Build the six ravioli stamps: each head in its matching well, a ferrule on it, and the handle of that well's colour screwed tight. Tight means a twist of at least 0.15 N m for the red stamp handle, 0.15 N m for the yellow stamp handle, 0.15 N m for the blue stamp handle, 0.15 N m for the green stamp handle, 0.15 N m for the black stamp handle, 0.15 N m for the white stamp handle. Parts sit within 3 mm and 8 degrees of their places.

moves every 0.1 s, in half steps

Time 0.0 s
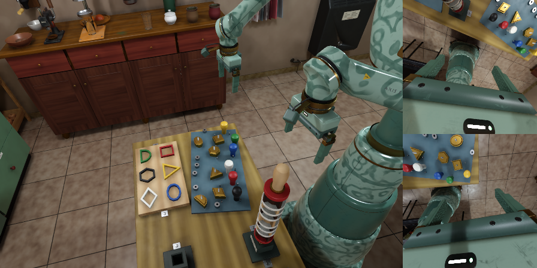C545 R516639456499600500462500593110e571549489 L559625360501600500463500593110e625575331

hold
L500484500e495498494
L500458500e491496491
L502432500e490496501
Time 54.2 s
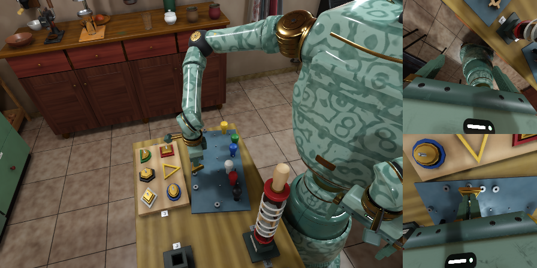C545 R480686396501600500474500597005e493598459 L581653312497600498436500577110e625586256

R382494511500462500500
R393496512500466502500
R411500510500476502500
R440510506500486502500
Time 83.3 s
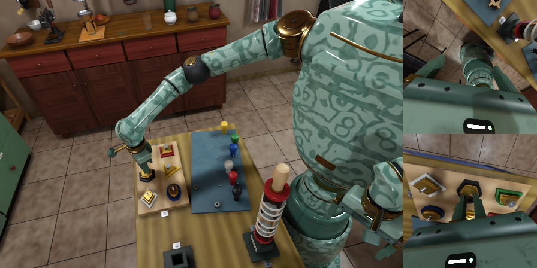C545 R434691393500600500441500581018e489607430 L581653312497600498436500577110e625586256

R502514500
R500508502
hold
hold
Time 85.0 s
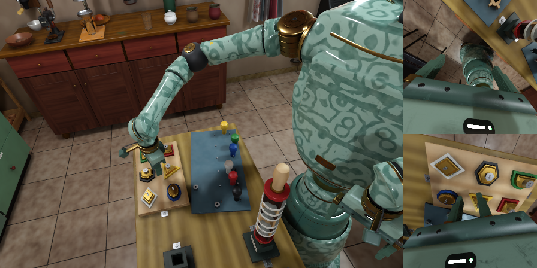C545 R450683385500600500440500580032e488600440 L581653312497600498436500577110e625586256

R603518451500498500500
R605516450500496500500
R605516450
R605518450500498498500
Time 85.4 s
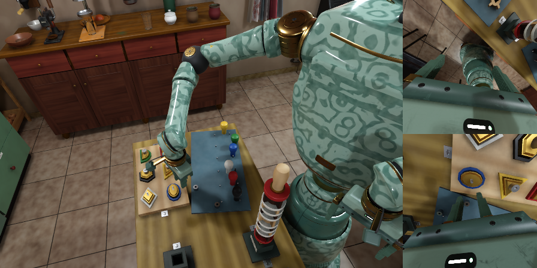C545 R473687374499600500439499579032e488603438 L581653312497600498436500577110e625586256

R605516450500498498500e500514462
R602516453500496500500
R592516456
R579518463
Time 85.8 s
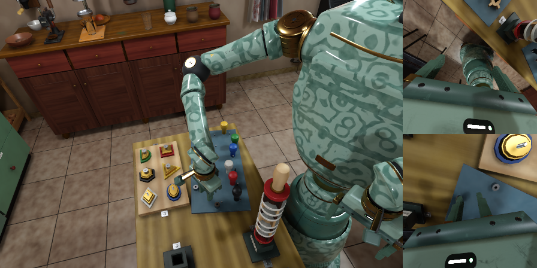C545 R493691364499600500437499578032e489607429 L581653312497600498436500577110e625586256

R552524476
R525524489
R510514495
R502506500
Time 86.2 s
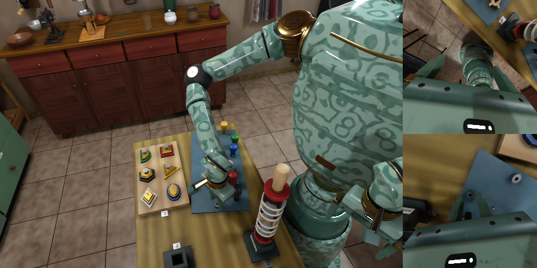C545 R502695360499600500437499578032e491611424 L581653312497600498436500577110e625586256

hold
hold
R500508500
R498520502
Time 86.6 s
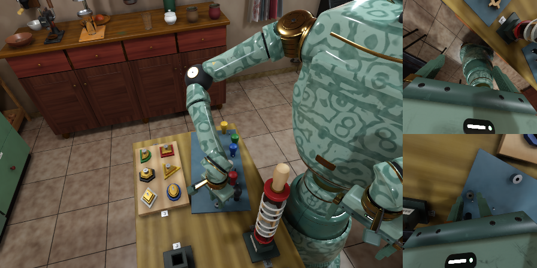C545 R502697360500600500437500578032e491611424 L581653312497600498436500577110e625586256

R500524502
R500522500
R500514500
hold
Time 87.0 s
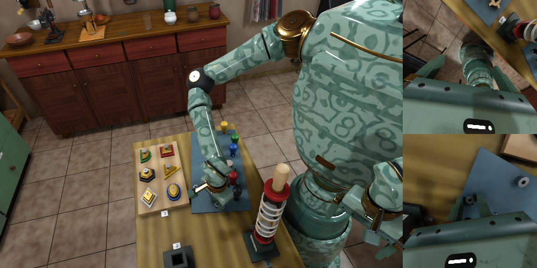C545 R502701360500600500437500578032e492614423 L581653312497600498436500577110e625586256

hold
R500498502500500500469
hold
R500500500
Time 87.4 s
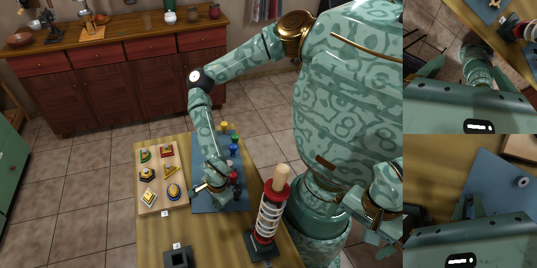C545 R502701360500600500437500578018e492614424 L581653312497600498436500577110e625586256

hold
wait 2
R500486500
R494472503
R471464509
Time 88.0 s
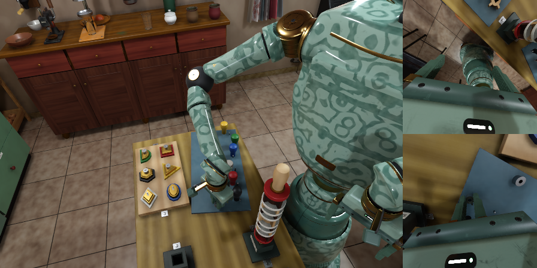C545 R501698360499600500437500578018e491612424 L581653312497600498436500577110e625586256

R444464518
R418462527
R405464532
R399464533
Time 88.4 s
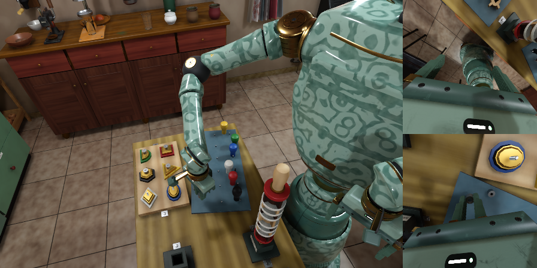C545 R485690365500600500437500578018e489606431 L581653312497600498436500577110e625586256

R401466533500500500500
R413470530
R426480526
R451498515
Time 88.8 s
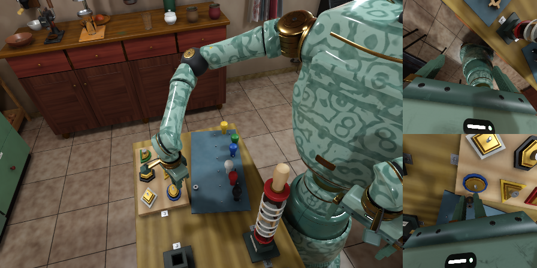C545 R466684372500600500437500578018e488602435 L581653312497600498436500577110e625586256

R475514509
R492516503
R500508500
R502502500
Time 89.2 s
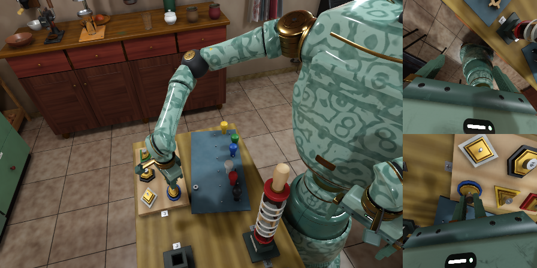C545 R462687373500600500437500578018e488603434 L581653312497600498436500577110e625586256

hold
hold
R502502500
R502506500
R500510502
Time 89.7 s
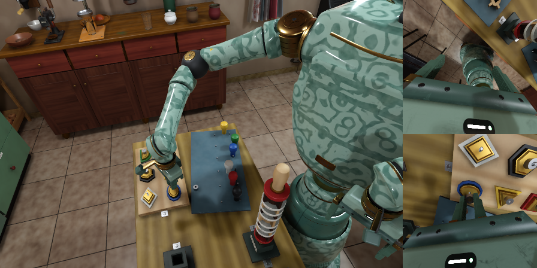C545 R463688373500600500437500578018e488604434 L581653312497600498436500577110e625586256

R500510502
R500506500
hold
hold
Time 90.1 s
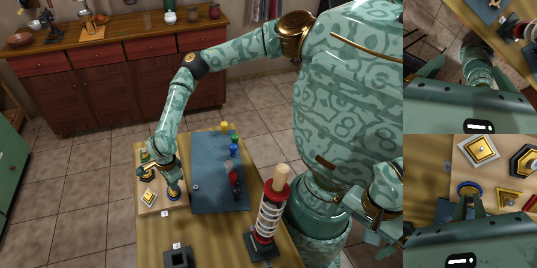C545 R462689373500600500437500578018e488605434 L581653312497600498436500577110e625586256

R502508500
R502514502
R500516502
R500514500
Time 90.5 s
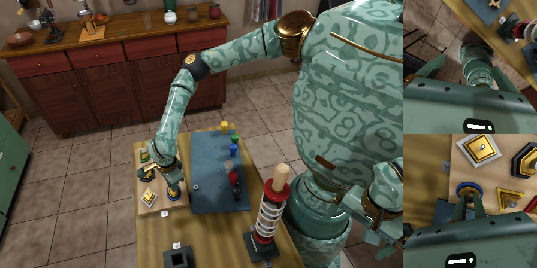C545 R463692373500600500437500578018e489606433 L581653312497600498436500577110e625586256

R500508500
hold
hold
R502500500500500500514
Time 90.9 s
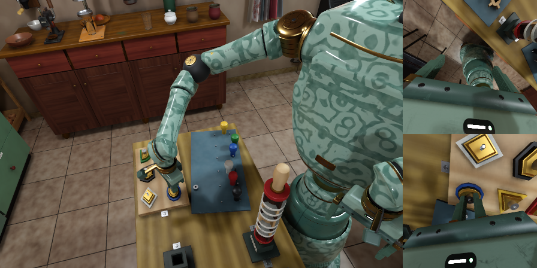C545 R462693373500600500437500578018e489607433 L581653312497600498436500577110e625586256

hold
hold
hold
R500496500
R500486500
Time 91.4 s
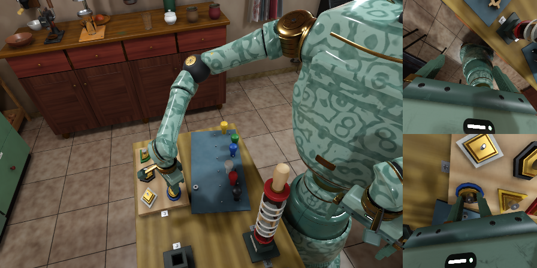C545 R463693373500600500437500578032e489607432 L581653312497600498436500577110e625586256

R502474502e493480507
R512466503
R527466507
R554490514
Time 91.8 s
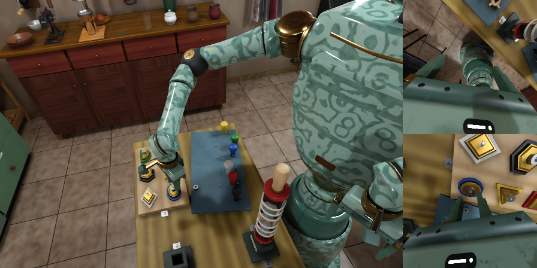C545 R466687373499600500437500578032e488602436 L581653312497600498436500577110e625586256

R575518522
R575532522
R562532515
R537528510
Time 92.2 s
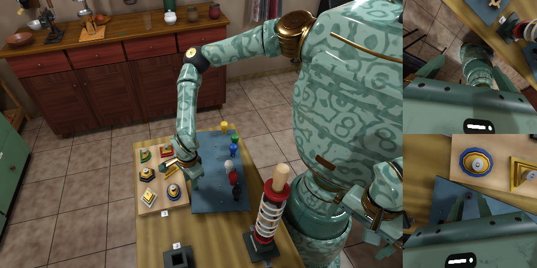C545 R481692378500600500437500578032e489604441 L581653312497600498436500577110e625586256

R517524504
R506516501
hold
hold
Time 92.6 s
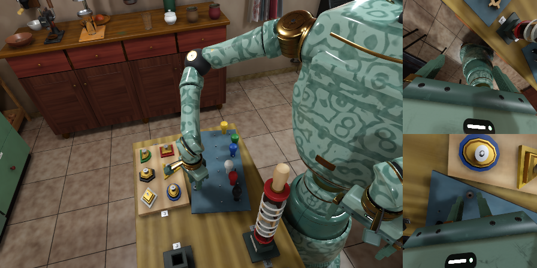C545 R483696378500600500437500578032e490606441 L581653312497600498436500577110e625586256

hold
R500510500500502500500
R500520500
R500524500
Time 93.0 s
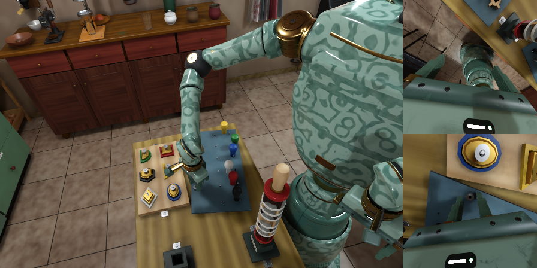C545 R483698378500600500438500578032e490607440 L581653312497600498436500577110e625586256

R500522500
R500512502
R500504502
hold
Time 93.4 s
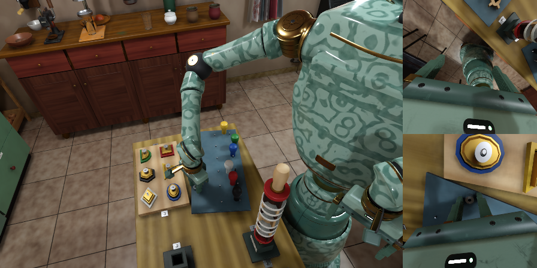C545 R483701378500600500438500578032e491609440 L581653312497600498436500577110e625586256

R502500500500500500469
hold
hold
R500498500
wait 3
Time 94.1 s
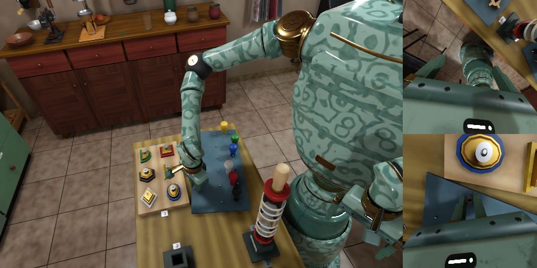C545 R483701378500600500438500578018e491609439 L581653312497600498436500577110e625586256

R500486500
R500470500
R494450499
R485436496
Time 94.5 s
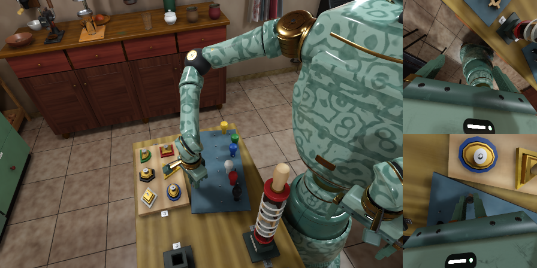C545 R482695378500600500438500578018e490606441 L581653312497600498436500577110e625586256

R465440492
R442452486
R419468479
R403484474
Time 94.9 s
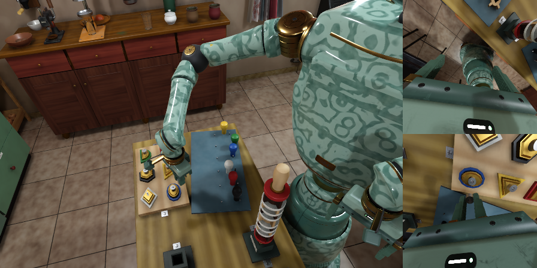C545 R470684375500600500438500578018e488601439 L581653312497600498436500577110e625586256

R395492473
R395494475
R407498478
R425504480
